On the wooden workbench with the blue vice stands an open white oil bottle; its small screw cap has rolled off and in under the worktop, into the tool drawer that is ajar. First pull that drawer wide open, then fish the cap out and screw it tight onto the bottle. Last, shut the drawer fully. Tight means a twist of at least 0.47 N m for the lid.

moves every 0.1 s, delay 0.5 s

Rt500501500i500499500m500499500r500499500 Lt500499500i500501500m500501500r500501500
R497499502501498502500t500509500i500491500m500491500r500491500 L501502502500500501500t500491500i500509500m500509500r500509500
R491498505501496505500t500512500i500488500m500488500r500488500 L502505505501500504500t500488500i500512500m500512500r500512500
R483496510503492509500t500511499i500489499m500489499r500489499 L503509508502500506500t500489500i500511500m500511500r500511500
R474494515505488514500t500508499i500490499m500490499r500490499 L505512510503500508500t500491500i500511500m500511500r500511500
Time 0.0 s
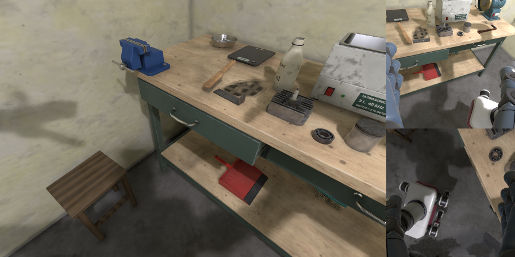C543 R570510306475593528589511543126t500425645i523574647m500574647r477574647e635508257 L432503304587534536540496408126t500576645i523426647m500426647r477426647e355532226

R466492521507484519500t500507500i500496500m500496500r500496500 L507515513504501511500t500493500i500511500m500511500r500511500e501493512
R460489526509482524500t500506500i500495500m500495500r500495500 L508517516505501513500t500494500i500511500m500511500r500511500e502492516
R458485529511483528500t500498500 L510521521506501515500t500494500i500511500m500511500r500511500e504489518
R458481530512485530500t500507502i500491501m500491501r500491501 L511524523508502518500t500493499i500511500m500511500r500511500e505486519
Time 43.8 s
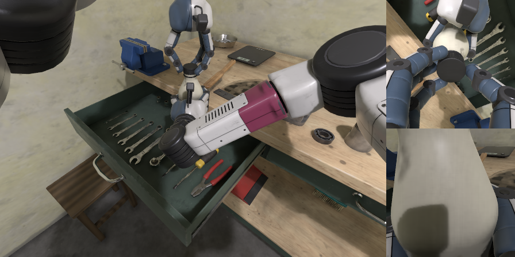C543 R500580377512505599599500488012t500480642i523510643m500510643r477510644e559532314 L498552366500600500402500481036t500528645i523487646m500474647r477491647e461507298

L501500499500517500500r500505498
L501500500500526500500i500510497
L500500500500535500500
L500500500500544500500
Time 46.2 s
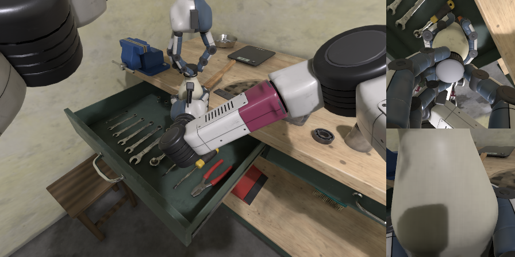C543 R500580377512505599599500488012t500480642i523510643m500510643r477510644e559532314 L499552366500600500600500497031t500524644i523490646m500476647r477496645e458511300

L500500499500527500500t500479492i500511495m500515495r500504498
L500500499500524500500t500483494i500509496m500513496r500502499
L500500500500522500500t500481493i500510496m500514495r500503499
L500500500500522500500t500479492i500512495m500516495r500504498
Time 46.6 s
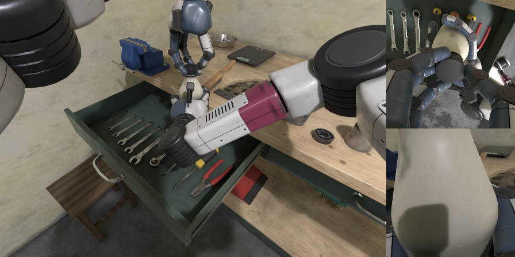C543 R500580377512506599599500488012t500480642i523510643m500510643r477510644e559532314 L499552366500600500575500434031t500524644i523490646m500476647r477496645e458512300

Rm500495499r500492497 L500500500500523500500t500476490i500514494m500518494r500505498
L500500500500523500500
L501500499500521500500t500475490i500516493m500519494r500503499
L501499499500516500500r500501500
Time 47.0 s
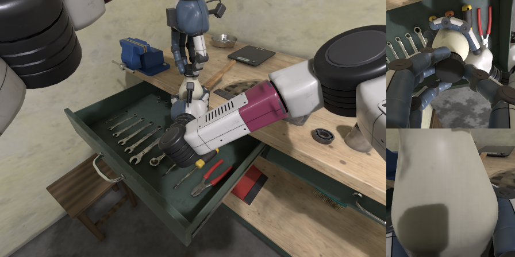C543 R500580377512506599599500488012t500480642i523510643m500510643r477510644e559532314 L499552366500600500544500410031t500524644i523490646m500475647r477496645e457512301

L500499500499511500500t500476490r500499501
L500499500499509500500
Rr500494498 L500500500500509500500
L500500499500509500500
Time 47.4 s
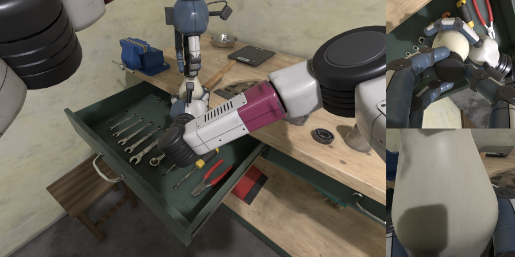C543 R500580377513506599599500487012t500480642i523510643m500510644r477510643e559532314 L499553366500600501512501401031t500523644i523489646m500475646r477500644e457512301

L500499499500509500500
L501499499500509500500m500520493r500497501
L500500500500509500500
L500500500500510500500
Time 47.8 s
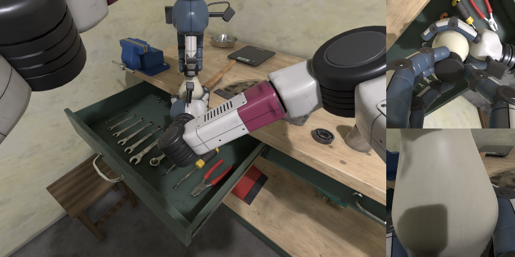C543 R500580377513506599599501487012t500480642i523510643m500510644r477510643e559532314 L498552366500600500499500400030t500523644i523489646m500475647r477500644e457513301

R500499500500500500500 L500500500500499500500i500516492m500521493r500495502
hold
hold
hold
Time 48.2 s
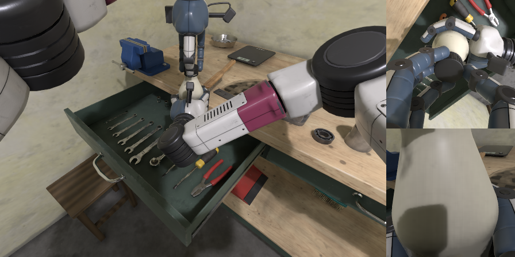C543 R500580377513506599599501487012t500480642i523510643m500510644r477509643e559532314 L499552366500600500489500401030t500522644i523490646m500474647r477501644e457513301

hold
L500499499t500484494i500511495m500515495r500497501
L500498499t500495499i500503499m500505499r500499501
Lt500501500i500499500m500499500r500499500
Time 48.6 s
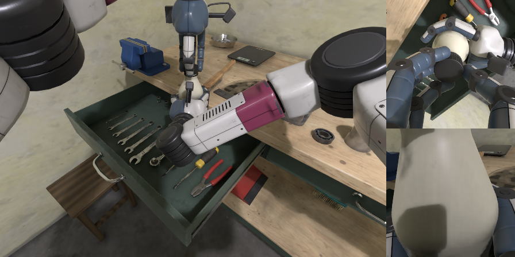C543 R500580377514506599599501485012t500480642i523510643m500510644r477509643e558532314 L499552366500600500491500400030t500522644i523491646m500474647r477500644e457513301

L500497500t500502500i500498500m500498500r500497500
Rm500494498r500495499 L500497500t500503500i500498499m500497500r500495500
L500496500t500504500i500496499m500496500r500493501
L500494500t500511500i500483499m500489499r500476502
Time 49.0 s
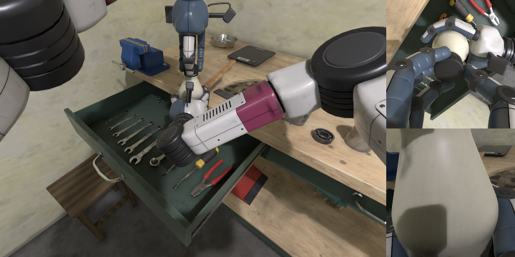C543 R500579377514506599599501486012t500480642i523510643m500510644r477509643e558532314 L498552366500600500491500400031t500523644i523490646m500474647r477500644e457513301

L500490499t500508500i500479499m500491499r500466502
L497484497501498500500t500504500i500480499m500495500r500465501
L494483493500497500500i500492500m500501500r500482500
R504497501500501500500 L490486489500496499500i500501501m500505501r500498501
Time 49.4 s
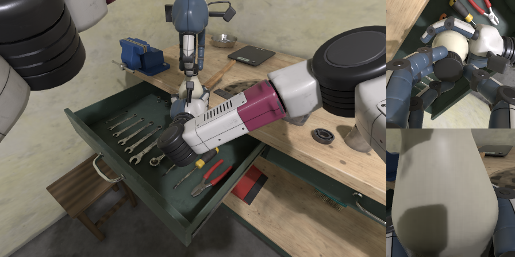C543 R500579377513506599599501487012t500480642i523510643m500510643r477510643e559532314 L499552366500600500490500400038t500526644i523485646m500470647r477498643e458513301

R509494503500502500500 L487491485501495499500i500504501m500507500r500505501
R515490507500504500500 L481494479501492498500
R520486509500506500500 L475496472501489498500
R527481512499507500500 L472501469501488497500
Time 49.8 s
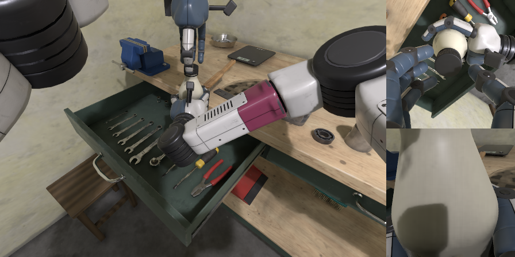C543 R500580377513506599599501487012t500480642i523510643m500510643r477510643e559532314 L498547365500600501492501400053t500533644i523466646m500462646r477466645e457510300

R534479514499509500500 L472506468500488497500
R540476517500510500500 L473511469500488497500
R544475519500511500500 L474515470500488498500
R546474521500512500500 L475518470500488498500
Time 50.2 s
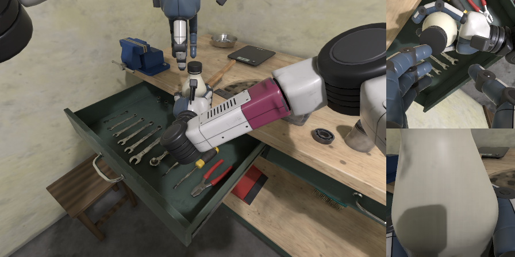C543 R505577379517505598599501483012t500480642i523510643m500510643r477510643e562530314 L492544358502600502501502400047t500533644i523468647m500468647r477468646e436504299

R547477521499513500500 L476521471500488498500
R548481522499513500500 L476523473500488498500
R548485522500513500500 L478525474500488498500
R549489522500513500500 L479526474500488498500
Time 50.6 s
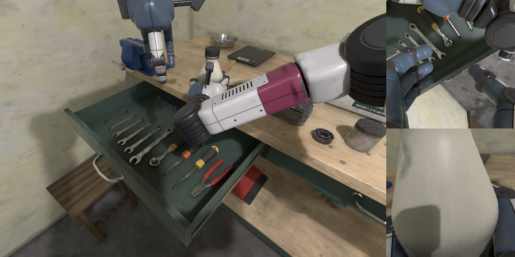C543 R523567386532505595595500468012t500480642i523510643m500510643r477510643e571524312 L479548344505600505521504402046t500533644i523469647m500469646r477469646e413503293

R550492522500513500500 L480527474500489498500
R551495523500513500500 L481527474500489498500
R551498523500514500500 L481528474500489498500
R550502523499514500500 L482529475500488498500
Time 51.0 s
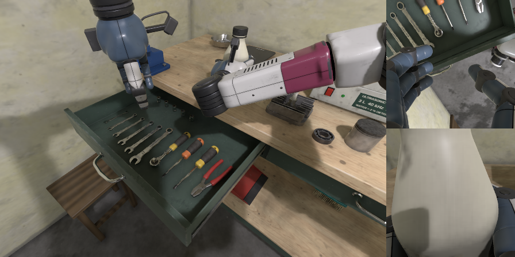C543 R543559396549505587587500451012t500480642i523510643m500510643r477510643e578521310 L469557332507599508538505407046t500533644i523469647m500469646r477469646e397505287

R548505523499513500500 L483530476500488498500
R546510522500511500500 L485532478500488498500
R542515521500510501500 L487534481500488498500
R534519519500507501500 L490536484501488498500
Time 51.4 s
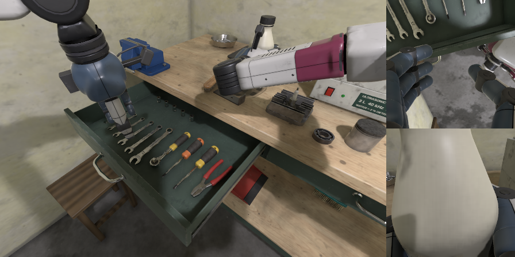C543 R562557404563505578578500437012t500480642i523510643m500510643r477510643e580523310 L462567323508599510551505414046t500533644i523469647m500469646r477469646e385510279

R527522516500505500500 L493538487501487498500
R519524511 L496540490501486498500
R513523508499501500500 L498541493501486498500
R506520505 L499541496501487498500
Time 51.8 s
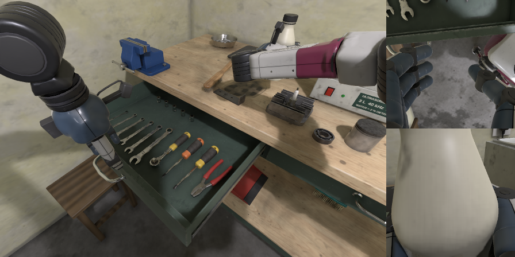C543 R585561415577505563563500422012t500480642i523510643m500510643r477510643e577531312 L455582312509599512567503426046t500533644i523469647m500469646r477469646e377516274

R502516503 L500540498501487497500
R500510501 L501533499501489498500
R500506500 L501524499501492499500
R500503500 L501512499
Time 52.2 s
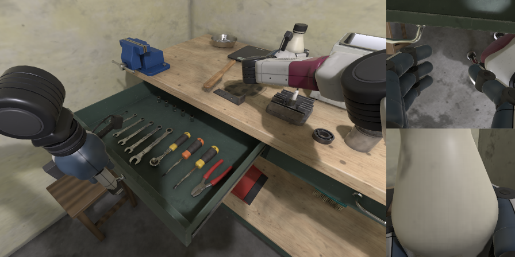C543 R595570420581505559559500419012t500480642i523510643m500510643r477510643e572542314 L453599308509598516580502441046t500533644i523469647m500469646r477469646e374523273

hold
L500500500
R500501499500500501500
hold
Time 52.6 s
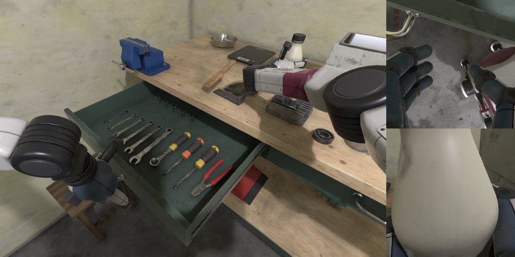C543 R595575420581505559559500419012t500480642i523510643m500510643r477510643e570546314 L453612307509598518588500453046t500533644i523469647m500469646r477469646e375529277

hold
R500500500500500500500t500514495i500496499m500496499r500496499 L503500503
Rt500505499i500499500m500499500r500499500 L506500506
Rt500499500i500501500m500501500r500501500 L509500510
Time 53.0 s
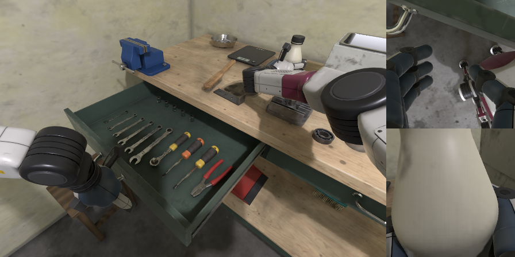C543 R595575421581505559559500419012t500480642i523510643m500510643r477510643e570547314 L453614307509598518589500455046t500533644i523469647m500469646r477469646e376530277

Rt500499500i500502500m500502500r500502500 L512500513501500499500e510503511
Rt500499500i500503500m500503500r500503500 L516500517502500498500e512504513
Rt500498500i500504500m500504500r500504500 L519501522505500498500e513504514
Rt500486501i500517502m500520502r500516502 L523502526508500496500
